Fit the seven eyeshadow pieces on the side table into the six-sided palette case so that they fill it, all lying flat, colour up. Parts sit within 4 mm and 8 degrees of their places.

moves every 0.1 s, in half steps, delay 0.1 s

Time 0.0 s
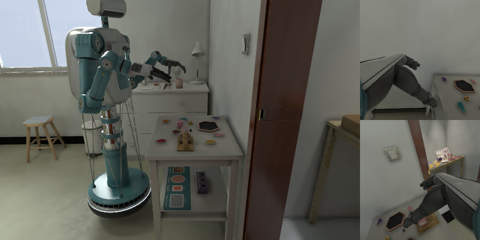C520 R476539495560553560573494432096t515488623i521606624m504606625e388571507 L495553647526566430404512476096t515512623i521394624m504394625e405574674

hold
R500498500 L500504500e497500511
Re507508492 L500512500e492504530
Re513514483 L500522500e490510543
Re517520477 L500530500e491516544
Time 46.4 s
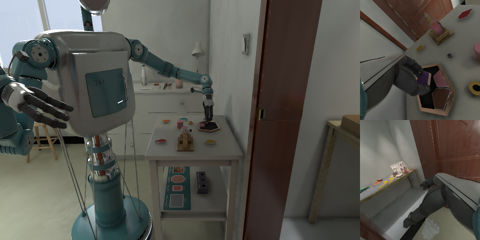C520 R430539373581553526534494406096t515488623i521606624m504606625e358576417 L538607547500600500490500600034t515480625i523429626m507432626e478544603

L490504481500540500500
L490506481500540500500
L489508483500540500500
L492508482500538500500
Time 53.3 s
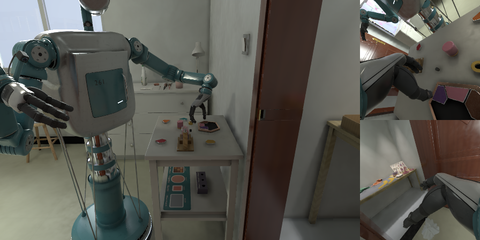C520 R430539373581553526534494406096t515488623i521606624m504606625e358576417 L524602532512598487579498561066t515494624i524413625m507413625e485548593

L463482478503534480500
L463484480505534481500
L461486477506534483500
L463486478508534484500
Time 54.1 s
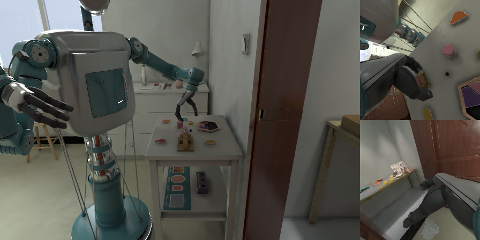C520 R430539373581553526534494406096t515488623i521606624m504606625e358576417 L509595523531594484595471514066t515494624i524413625m507413625e487547592

L462494475514536492500
L462496475515536493500e524508458
L463496474515536495500e531496456
L462498475516536497500e534488453
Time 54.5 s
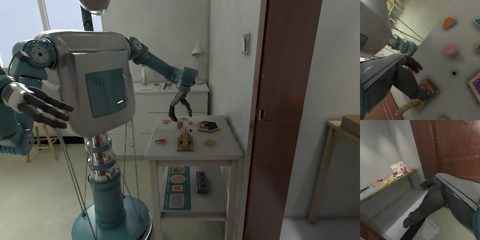C520 R430539373581553526534494406096t515488623i521606624m504606625e358576417 L501594518533593485593465486065t515493624i524413625m507413625e490550585

L462500475515536499500e533488450
L462502475516536502500e533488446
L464502476516536504500e530488441
L465504474515536506500e528486440
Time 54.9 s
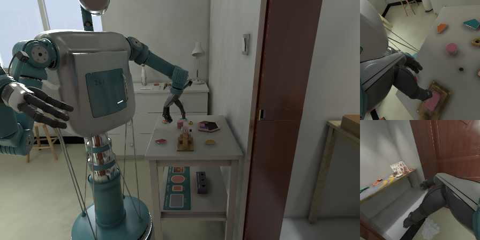C520 R430539373581553526534494406096t515488623i521606624m504606625e358576417 L492594512530595487583468455065t515493624i524413625m507413625e499547571

L464506476516534508500e527484438
L466508477516534510500e523482436
L468512476515536512500e519482437
L468516476512534513500e517482436
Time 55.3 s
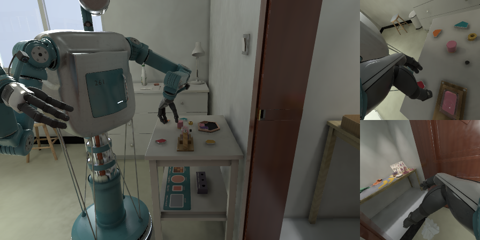C520 R430539373581553526534494406096t515488623i521606624m504606625e358576417 L485595508523597491572477435065t515493624i524413625m507413625e503544561

L468520477512534515500e513482436
L470524478513534517500e509482435
L470536478510534519500e503484433
L472546479508530518500e497492437
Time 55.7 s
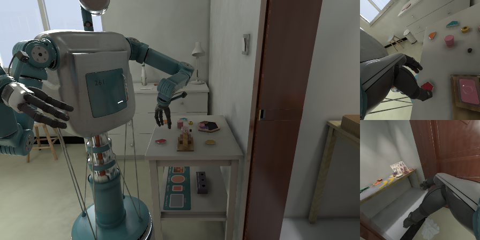C520 R430539373581553525534494406096t515488623i521606624m504606625e358576417 L477601503509600497553492415065t515493624i524413625m507413625e506540544

L480546484506522513500e493504455
L490538492504512508500
L496526499500504504500
L498514499499502502500
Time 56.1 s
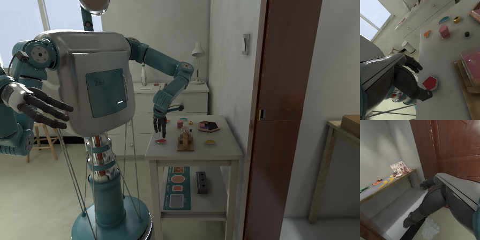C520 R430539373581553526534494406096t515488623i521606624m504606625e358577417 L473609500501600500541500409065t515493624i524413625m507413625e504541537

L500506500
hold
hold
hold
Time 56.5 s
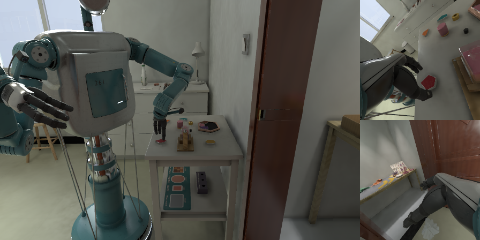C520 R430539373581553526534494406096t515488623i521606624m504606625e358577417 L473611500500600500540500409065t515493624i524413625m507413625e504542537

L500514500t500494500i500506500m500505500
L500530500
L500534500t500494500i500506500m500505500
L500526500t500495500i500505500m500505500
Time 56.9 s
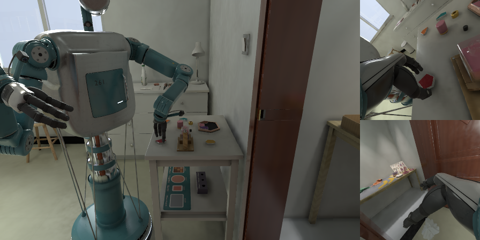C520 R430539373581553526534494406096t515488623i521606624m504606625e358577417 L473615500500600500541500409056t515488624i524418625m507417625e503543537

L500518500t500496500i500505500m500505500
L500510500t500496500i500505500m500505500
Lt500496500i500505500m500505500
L500502500t500496500i500504500m500505500
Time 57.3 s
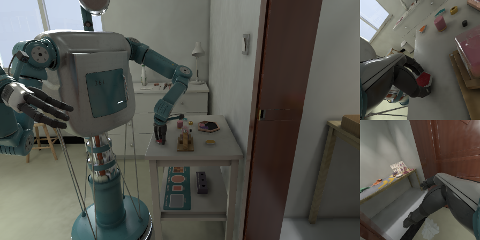C520 R430539373581553526534494406096t515488623i521606624m504606625e358577417 L473618500500600500540500409046t515484624i524424625m507423625e502545537

Lt500496500i500504500m500505500
Lt500497500i500504500m500505500
Lt500501500i500499500m500505500
Lm500505500
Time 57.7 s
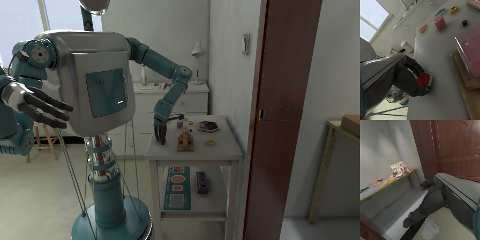C520 R430539373581553526534494406096t515488623i521606624m504606625e358577417 L473618500500600500540500409038t515481624i524428625m506429625e502545537

Lt500498500i500501500m500501500
Lt501491499i500504500m500502499
Lt501486498i499507499m500503498
Lt501486498m500505498
